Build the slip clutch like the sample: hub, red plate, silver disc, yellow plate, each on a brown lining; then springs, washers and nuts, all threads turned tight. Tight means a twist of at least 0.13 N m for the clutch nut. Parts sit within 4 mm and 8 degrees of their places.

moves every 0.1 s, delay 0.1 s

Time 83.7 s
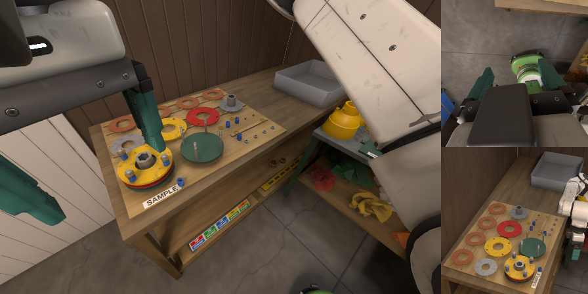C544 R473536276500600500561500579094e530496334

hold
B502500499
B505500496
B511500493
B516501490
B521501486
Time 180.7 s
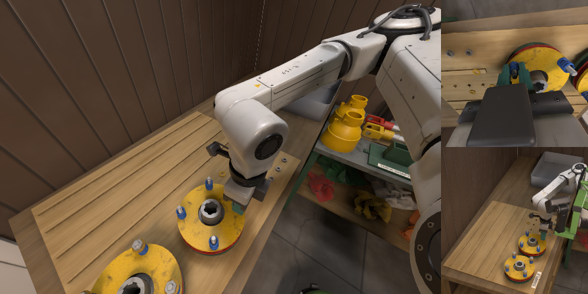C544 R513597297500600500448500415020e582518338

hold
hold
hold
hold
hold
R500483501500500500506
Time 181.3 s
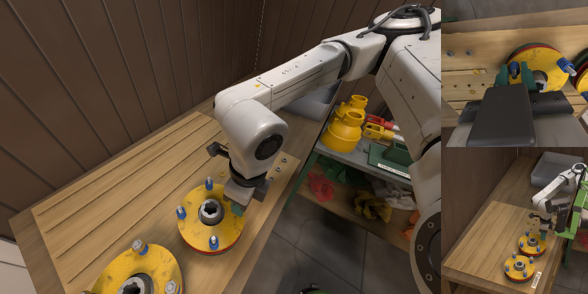C544 R513597297500600500448500414028e582518338

R501468505
R506473521
R511490538
R514509547
R514523547
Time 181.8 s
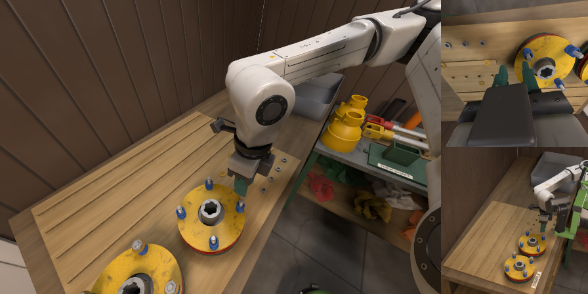C544 R517589310500600500448500414034e595513332

R513533545
R512536542
R510534533
R507529524e503522499
R503517512
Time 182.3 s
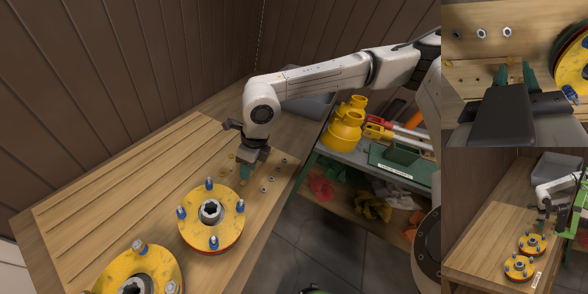C544 R522606330500600500448500414034e602525330

R501506504
hold
hold
R500508499
R500516499
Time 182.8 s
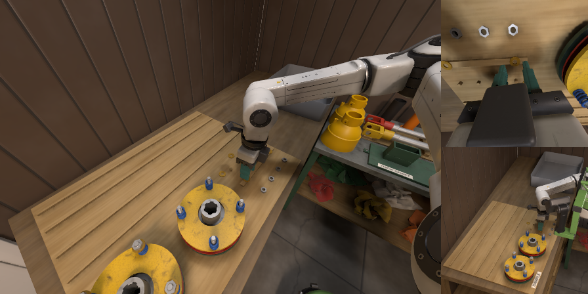C544 R523610331500600500448500414034e602527330

R500518499
R501514499
R500507499
hold
hold
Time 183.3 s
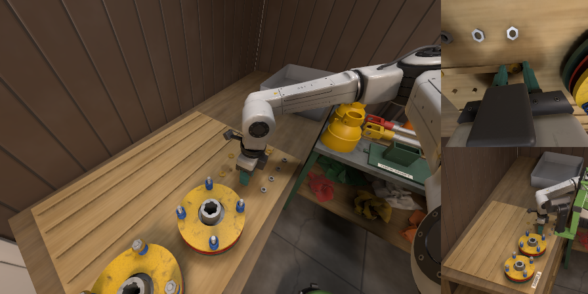C544 R523615330500600500448500414034e601531330

R500500500500500500497
hold
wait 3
R500499500500500500497
hold
R500500500500500500497
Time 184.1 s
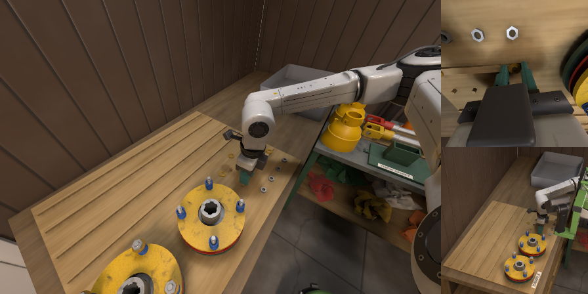C544 R523615330500600500448500414028e601531330

hold
R500500500500500500497
hold
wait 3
R499484498
R496467496
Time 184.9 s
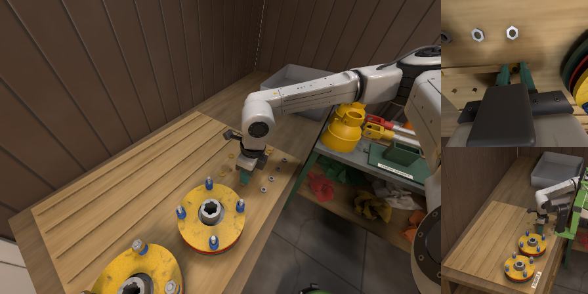C544 R523615330500600500448500415024e601530330

R489458490
R481458483
R473462476
R467468471
R463476468
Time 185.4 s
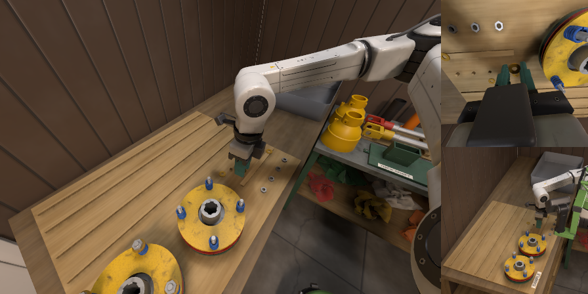C544 R513594322500600500448500414024e591517334

R461481466
R460486465
R459489465
R459492465
R460494465500500500500
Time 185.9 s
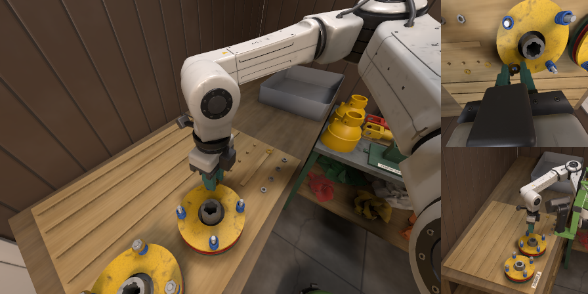C544 R493586304500600500448500415024e561512341

R465497469
R472499476
R484499487
R495499495
hold
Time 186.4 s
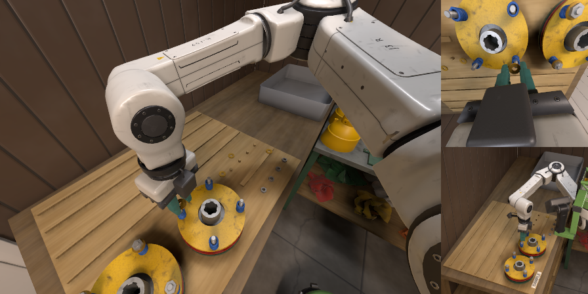C544 R479584292500600500448500415024e543511341

hold
R497508502
R494515504
R496514503
R499510501
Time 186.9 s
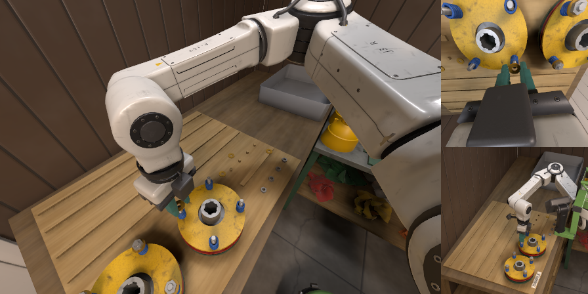C544 R477589293500600500448500415024e542514341

R500510500
R500512500
R500508500
R500502500500500500508
hold
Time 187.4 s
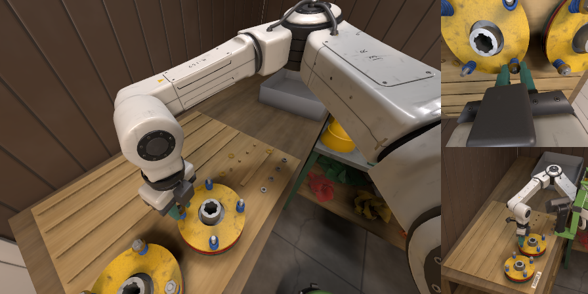C544 R477593293500600500448500414024e541517342

hold
hold
hold
hold
R502485503500498500500e505495499
R505471508500495500500
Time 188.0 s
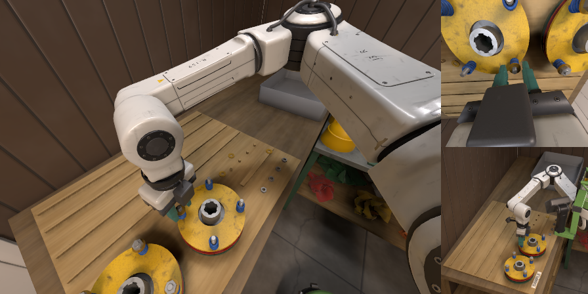C544 R477593293500600500448500414032e542516342

R512469521500491500503
R520477535500489500500
R525489544500488500500
R527500546500487500500
R527510546500487500500
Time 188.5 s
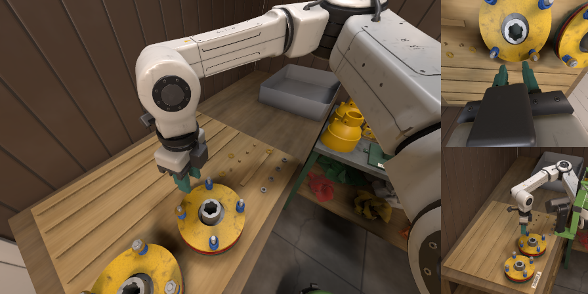C544 R487582311500600500467500406035e563513341

R527516545500487500500
R524524541500487500500
R522531538500487500500
R518538532501487500500
R515543525501487500500
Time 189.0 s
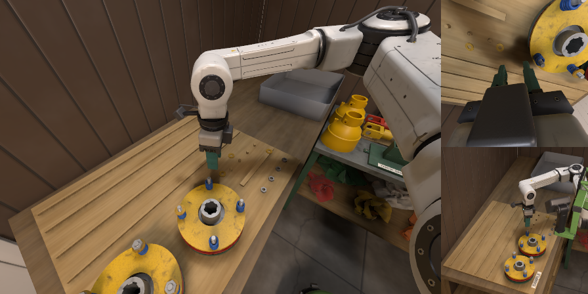C544 R499593331500600499487499401035e581523339

R510541516501489500500
R505534508500492500500
R501519502500495500500
R500507501
R500500500
